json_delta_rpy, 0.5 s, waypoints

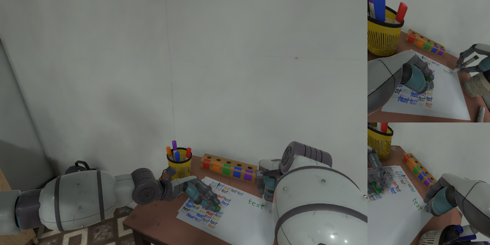R 743 -205 71, 3 1 -100, 80 60 3, 4, tips 20 45 153, 34 67 154, 9 71 154. L 624 -74 28, 24 -82 -52, -89 -40 22, 4, tips 23 -45 154, 34 -67 154, 9 -72 155. Base. Camera 182 -328 595, 68 58 -45, 64 -77 -2

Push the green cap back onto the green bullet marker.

{"right": {"position": {"x": -1.0, "y": 0.2, "z": 12.8}, "rotation": {"roll": 1.8, "pitch": 1.1, "yaw": -1.0}, "grip": 0.00, "thumb": {"thumb_x": 0.0, "thumb_y": 9.3, "thumb_z": -3.1}, "index": {"index_x": -1.2, "index_y": -3.8, "index_z": -1.7}, "middle": {"middle_x": -0.2, "middle_y": -6.0, "middle_z": -3.0}}, "left": {"position": {"x": -0.3, "y": 0.1, "z": 3.3}, "rotation": {"roll": 0.1, "pitch": 0.2, "yaw": 0.0}, "grip": 0.00, "thumb": {"thumb_x": 0.5, "thumb_y": -17.6, "thumb_z": -6.0}, "index": {"index_x": -2.0, "index_y": 5.5, "index_z": -2.0}, "middle": {"middle_x": -1.0, "middle_y": 9.5, "middle_z": -4.0}}, "base": {"forward": 0.0, "left": 0.1, "turn_left": 0.0}}
